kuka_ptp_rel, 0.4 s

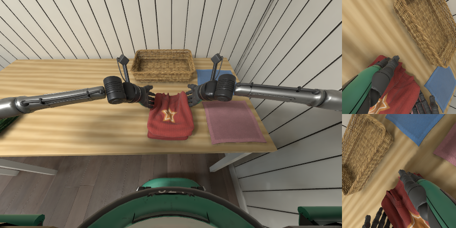R joints 86 55 -98 120 50 -38 164, 495 -23 136, 25 92 -30, 51 -39 -77, 30, tips 55 104 74, 27 144 97, 4 154 102, -16 149 93, -40 123 85. L joints 79 57 -91 123 48 -42 163, 486 26 137, 26 -91 -31, -51 -40 76, 30, tips 55 -104 74, 27 -144 97, 5 -153 102, -17 -144 98, -39 -123 85. Torso joints 257. Base. Head 0 49. Camera 124 0 499, 57 0 -82, 0 -100 0

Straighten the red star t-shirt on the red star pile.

R: PTP_REL {A1 -2.18, A2 -0.95, A3 2.36, A4 -0.20, A5 -0.97, A6 -1.99, A7 -0.09}
R: GRIP(29.5)
R: SET_ring({ring_x -1.8, ring_y -1.6, ring_z 1.9})
L: PTP_REL {A1 -0.07, A2 -0.83, A3 0.07, A4 -0.07, A5 -0.83, A6 -0.95, A7 0.77}
L: GRIP(29.7)
